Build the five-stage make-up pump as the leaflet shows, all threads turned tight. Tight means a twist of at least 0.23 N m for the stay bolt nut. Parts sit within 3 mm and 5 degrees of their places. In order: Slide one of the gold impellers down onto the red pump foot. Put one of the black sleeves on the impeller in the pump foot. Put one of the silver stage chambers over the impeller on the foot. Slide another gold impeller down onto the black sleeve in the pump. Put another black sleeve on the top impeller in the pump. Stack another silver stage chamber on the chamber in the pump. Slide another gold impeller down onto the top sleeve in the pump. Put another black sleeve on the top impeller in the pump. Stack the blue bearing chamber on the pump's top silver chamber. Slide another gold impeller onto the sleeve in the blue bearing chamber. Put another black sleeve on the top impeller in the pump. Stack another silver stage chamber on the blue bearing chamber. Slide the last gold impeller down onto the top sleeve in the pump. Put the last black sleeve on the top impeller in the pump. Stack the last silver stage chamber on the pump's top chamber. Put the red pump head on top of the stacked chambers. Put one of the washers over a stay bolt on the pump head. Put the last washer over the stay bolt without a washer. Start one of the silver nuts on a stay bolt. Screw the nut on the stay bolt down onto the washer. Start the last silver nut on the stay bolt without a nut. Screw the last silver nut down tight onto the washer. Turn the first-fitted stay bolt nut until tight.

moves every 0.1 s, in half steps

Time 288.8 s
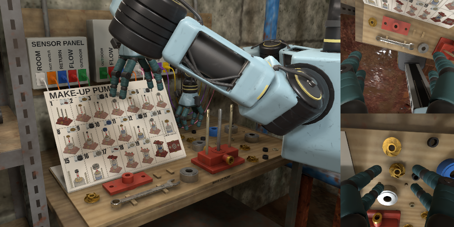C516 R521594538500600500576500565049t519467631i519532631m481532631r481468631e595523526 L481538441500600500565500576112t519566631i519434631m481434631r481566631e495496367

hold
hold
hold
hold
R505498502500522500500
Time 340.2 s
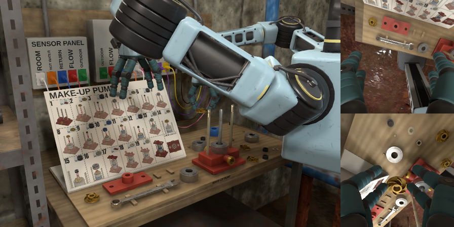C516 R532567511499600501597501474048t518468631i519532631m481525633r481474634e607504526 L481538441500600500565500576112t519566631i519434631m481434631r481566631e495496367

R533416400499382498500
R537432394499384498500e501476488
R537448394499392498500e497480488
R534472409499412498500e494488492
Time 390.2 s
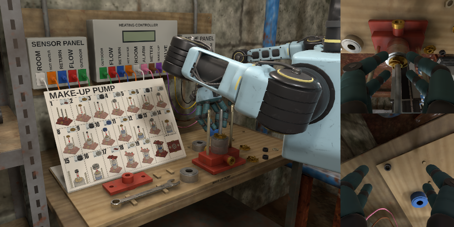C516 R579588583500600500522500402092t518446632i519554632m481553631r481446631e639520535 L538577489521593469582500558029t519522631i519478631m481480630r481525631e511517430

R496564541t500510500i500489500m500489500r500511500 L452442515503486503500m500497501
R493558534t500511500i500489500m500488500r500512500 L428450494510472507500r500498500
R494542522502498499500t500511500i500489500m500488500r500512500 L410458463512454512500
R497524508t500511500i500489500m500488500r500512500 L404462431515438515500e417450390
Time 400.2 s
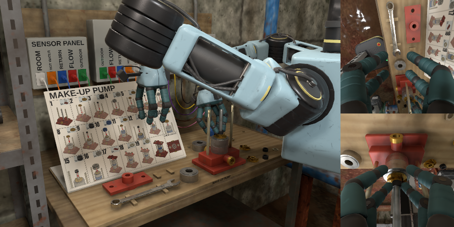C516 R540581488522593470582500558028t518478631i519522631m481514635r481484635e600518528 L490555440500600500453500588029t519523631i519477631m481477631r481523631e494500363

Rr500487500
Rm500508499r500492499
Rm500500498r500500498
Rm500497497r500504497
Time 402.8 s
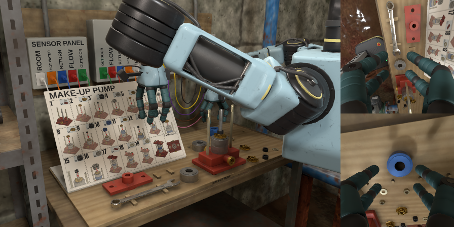C516 R548593554501600498588500547058t518463631i519537631m481537631r481463631e620522535 L490555440500600500453500588029t519523631i519477631m481477631r481523631e494499363

R505514515
hold
hold
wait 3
R500498496
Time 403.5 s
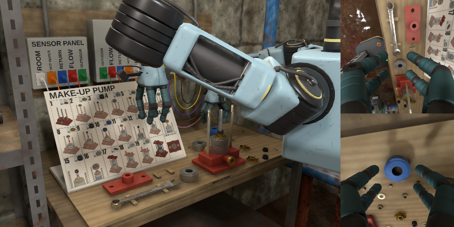C516 R548595556500600500588500547058t518463631i519537631m481537631r481463631e620523535 L490555440500600500453500588029t519523631i519477631m481477631r481523631e494499363

hold
hold
hold
R502512499
R502524499
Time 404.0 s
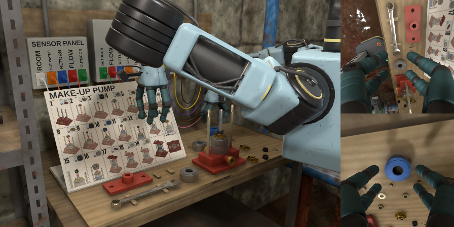C516 R548596556500600500588500547058t518463631i519537631m481537631r481463631e620523535 L490555440500600500453500588029t519523631i519477631m481477631r481523631e494499363

R502536499
R502538499
R502538499
R502534499
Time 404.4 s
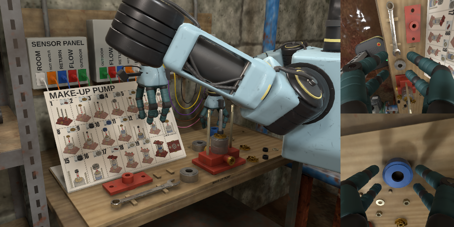C516 R548601556500600500588500547058t518463631i519537631m481537631r481463631e619526535 L490555440500600500453500588029t519523631i519477631m481477631r481523631e494499363

R502522499
hold
R501502497
hold
hold
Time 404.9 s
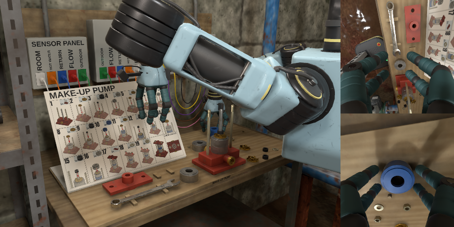C516 R548605556500600500588500547058t518463631i519537631m481537631r481463631e619527535 L490555440500600500453500588029t519523631i519477631m481477631r481523631e494499363

hold
Rt500512500i500488500m500488500r500512500
hold
Rt500512500i500488500m500488500r500512500
Rt500502499i500496499m500496499r500504499
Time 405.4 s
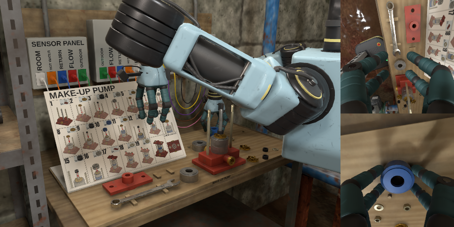C516 R548605556500600500588500547043t518471632i519530631m481530632r481470632e619527535 L490555440500600500453500588029t519523631i519477631m481477631r481523631e494499363

Rt500507497i500487496m500486496r500513496
Rt500513495i500478493m500477492r500522492
Rt500515495i500476492m500476492r500524492
Rt500514496i500478493
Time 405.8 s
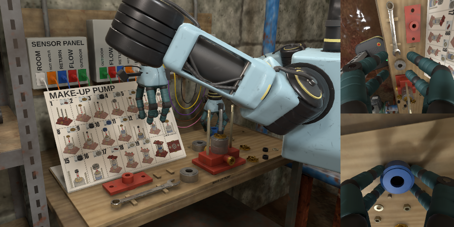C516 R548605556500600500588500547039t519473630i519528631m481528631r481471631e619527535 L490555440500600500453500588029t519523631i519477631m481477631r481523631e494499363

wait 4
R502496499
hold
hold
R501474493
R500452485
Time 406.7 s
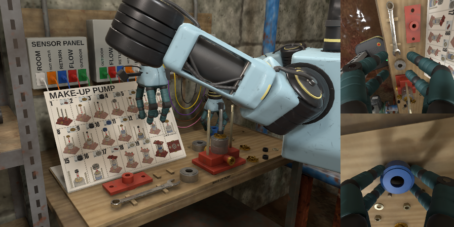C516 R548603556500600500588500547039t519473630i519528631m481528631r481471631e619527535 L490555440500600500453500588029t519523631i519477631m481477631r481523631e494499363

R495428459500498500500
R492416432500496500500
R487408405
R485404391500494500500
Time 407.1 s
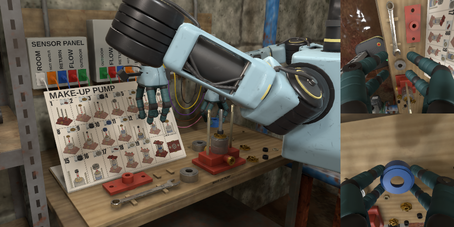C516 R546590545500600500588500548039t519473630i519528631m481528631r481471631e621522535 L490555440500600500453500588029t519523631i519477631m481477631r481523631e494499363

R484406385e492454491
R486406384500494500500e486452489
R487408381499494498500e478452485
R487410381499494498500e473454483
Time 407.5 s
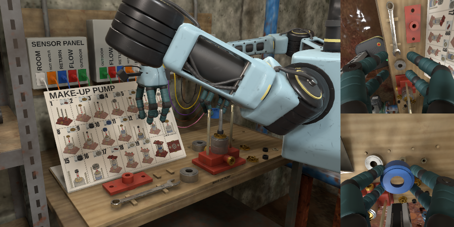C516 R544575526500600501586500551039t519473630i519528631m481528631r481471631e621514534 L490555440500600500453500588029t519523631i519477631m481477631r481523631e494499363

R485410380499494498500
R485410380497494499500
R484412378498494501500
R488416377498494501500
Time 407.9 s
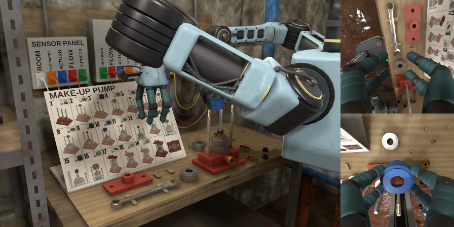C516 R541560506500600501584500554039t519473630i519528631m481528631r481471631e615506530 L490555440500600500453500588029t519523631i519477631m481477631r481523631e494499363

R498432374500494500500
R509452376499494498500t499512497i501478493r501524492
R515478395497494499500e472472475
R516496421497494499500
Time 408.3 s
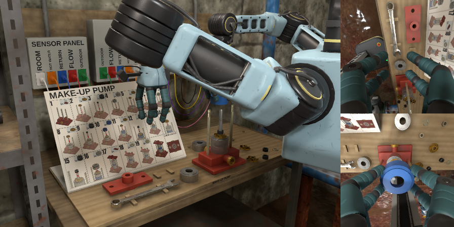C516 R542553487500600501582499557039t519473630i519528631m481529631r481471631e609500525 L490555440500600500453500588029t519523631i519477631m481477631r481523631e494499363

R512504453
hold
hold
hold
hold
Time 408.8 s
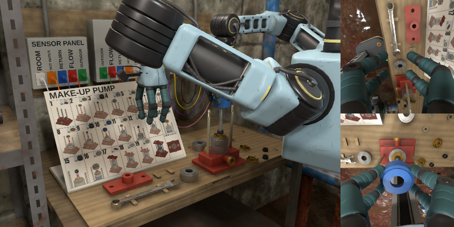C516 R543554483500600500582500558039t519473630i519528631m481529631r481471631e607499524 L490555440500600500453500588029t519523631i519477631m481477631r481523631e494500363

hold
hold
R503500501
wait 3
R504514498
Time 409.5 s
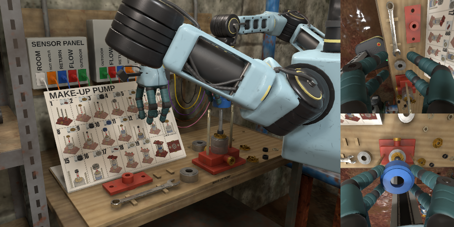C516 R543554483500600500582500558039t519473630i519528631m481529631r481471631e607499524 L490555440500600500453500588029t519523631i519477631m481477631r481523631e494500363

R503530501
R503548501i501478493m501477492r501524492
R503562501i501478493m501477492r501524492
R502576499i501478493m501477492r501524492
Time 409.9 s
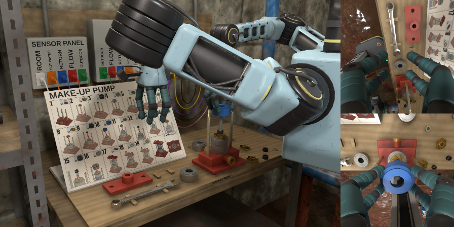C516 R543562483500600500582500558039t519473630i519528631m481528631r481471631e606502525 L490555440500600500453500588029t519523631i519477631m481477631r481523631e494500363

R504584498i501478493m501477492r501524492
R504578498i501478493m501477493r501524493
R504564498i501478493m501477493r501524493
R504538498i501478493m501477492r501524492
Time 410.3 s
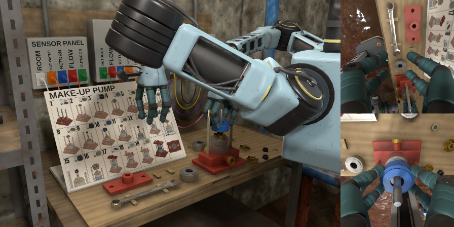C516 R543575483500600500582500558039t519473630i519528631m481528631r481471631e604507527 L490555440500600500453500588029t519523631i519477631m481477631r481523631e494500363

Ri501478493m501477492r501524492
Ri501478493m501477492r501524492
Ri501478493m501477493r501524493
Ri501478493m501477493r501524493
Ri501478493m501477493r501524493
R501504502i501478493m501477492r501524492
R501512502i501478493m501477492r501524492
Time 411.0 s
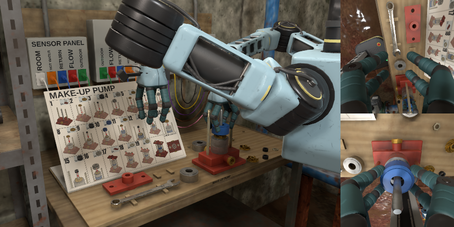C516 R543577483500600500582500558039t519473630i519528630m481528631r481471631e604508527 L490555440500600500453500588029t519523631i519477631m481477631r481523631e494500363

R501520502t499512498i501478493m501477493r501524493e496504500
R502524499499500503500i501478493m501477493r501524493e496504500
R502520499i501478493m501477493r501523493
Ri501478493m501477493r501524492
